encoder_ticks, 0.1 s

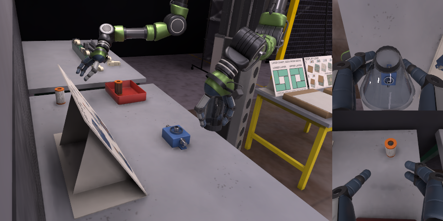R joints 36 4 83 54 -72 45, 569 -435 128, 63 -20 -75, -30 -95 0, 67, tips 0 -43 145, 12 41 147, -12 42 146. L joints 9 14 87 24 -69 142, 611 262 173, 0 0 -100, 89 -46 0, 48, tips 0 34 145, 12 -31 146, -12 -31 146. Torso joints 832. Base. Camera 1246 554 523, -73 -54 -43, -62 78 7
2459,2092,2993,2662,1227,2561,67,0,-43,145,12,41,147,-12,42,146,2149,2208,3037,2320,1267,3659,48,0,34,145,12,-31,146,-12,-31,146,832,0,0,2048

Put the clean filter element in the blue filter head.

2420,2176,2873,2660,1320,2587,67,0,-42,145,12,41,147,-12,42,146,2150,2208,3038,2320,1266,3659,33,0,6,136,12,-9,140,-12,-8,140,832,0,0,2048
